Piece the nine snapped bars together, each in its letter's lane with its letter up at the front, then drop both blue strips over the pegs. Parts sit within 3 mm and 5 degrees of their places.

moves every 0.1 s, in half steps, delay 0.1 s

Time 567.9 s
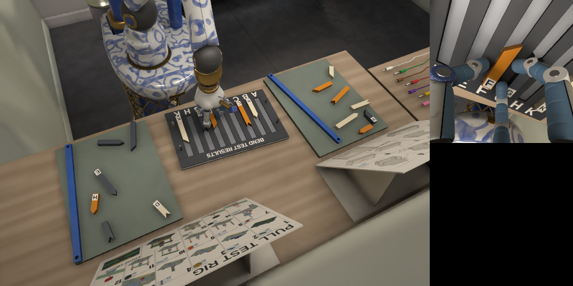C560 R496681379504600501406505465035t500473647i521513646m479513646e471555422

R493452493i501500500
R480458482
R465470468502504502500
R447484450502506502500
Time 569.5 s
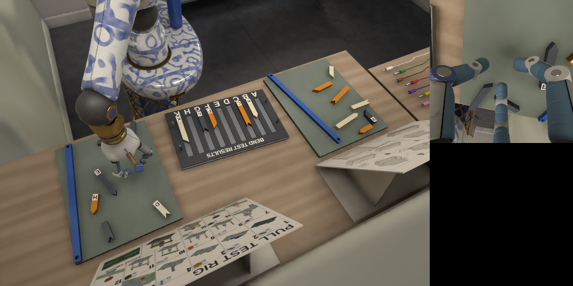C560 R440670327504600501402504482037t500473647i523513646m477514647e458564392

R415506424498506502500e470554433
R425514434498506502500
R440520445498506500500
R460518463
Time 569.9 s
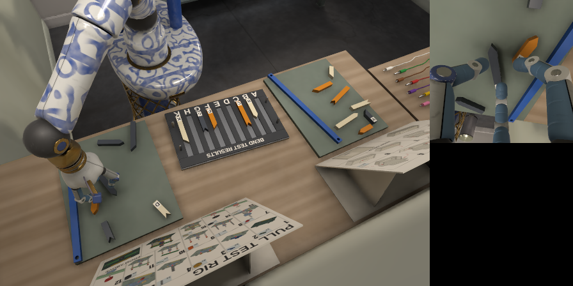C560 R421671311503600502401503487037t500473647i523513646m477514647e451576377

R477514478498502500500
R492508489
hold
R500500500
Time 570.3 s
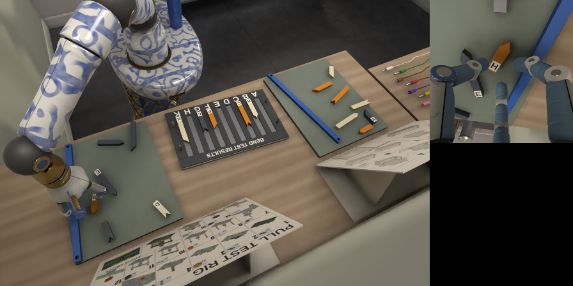C560 R415675305503600501401503489037t500473647i523513646m477514647e446582372

hold
R500502500
R502512502
R504524501
R502530502
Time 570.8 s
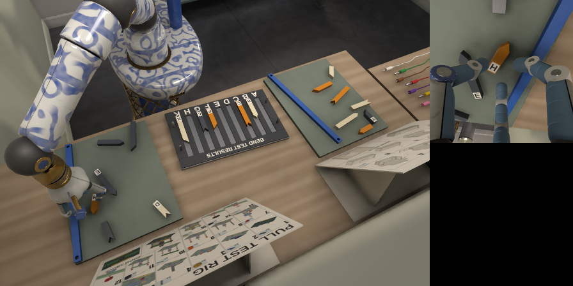C560 R415676305503600501401503489037t500473647i523513646m477514647e447582372

R500530500
R500522500
R500512500
R500506500
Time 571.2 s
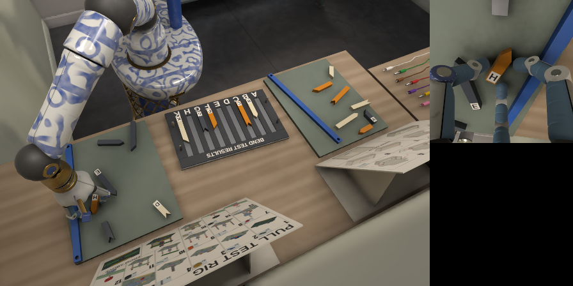C560 R416682305503600501401503489037t500473647i523513646m477514647e447584370

hold
hold
R500498500t500506500i496498500m505496500
Rt500512500i491495500m510494500
Rt500504499i496498499m505497498
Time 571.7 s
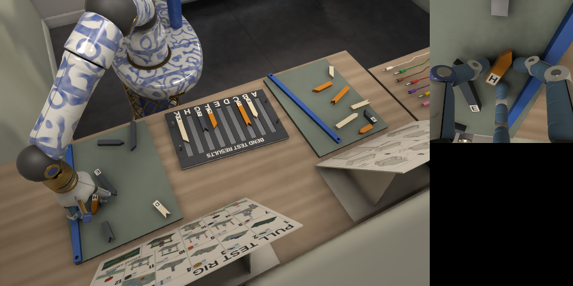C560 R416683305503600501401503489036t500474647i523513646m478513647e447585370

Rt500511495i486492493m515492492
Rt500518490i477486486m523486485
Rt500523487i474484483m525484483
R500498500t500522489i480486486m520486486
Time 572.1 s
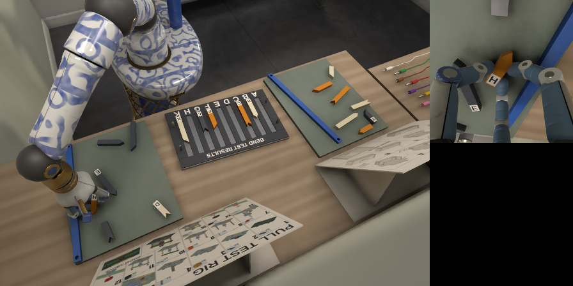C560 R416683305503600501401503489014t500481645i510508643m491508643e447584370

R500496500t500523488
R500486500i485487488
R500474502t500522488
R503460504
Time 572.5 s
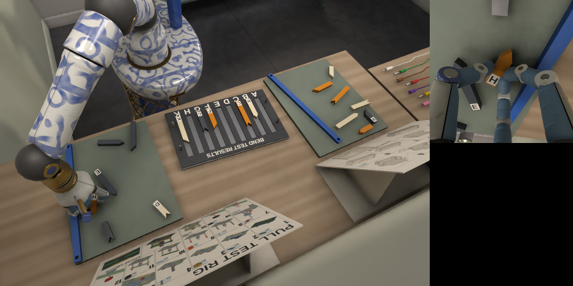C560 R416681305503600501401503489009t500482646i506508641m495508641e447584370

R505452505
R516458519500498500500
R532468534500496500500
R550480553500494500500
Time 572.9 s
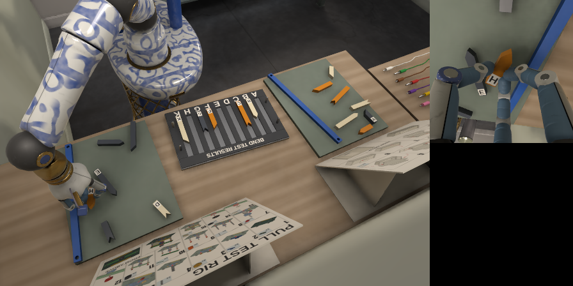C560 R417672307503600500401503488009t500482645i506508642m495508641e448578375

R561492569500494500500
R572498581502494500500
R577500586502492500500
R579500588502490500500
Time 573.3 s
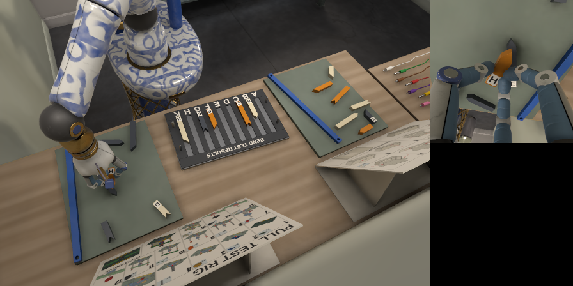C560 R430670322503600500401503484009t500482645i506508642m495508641e455567387

R579498588502492500500
R579498588502492500500
R579500588502492500500
R577500588502492500500
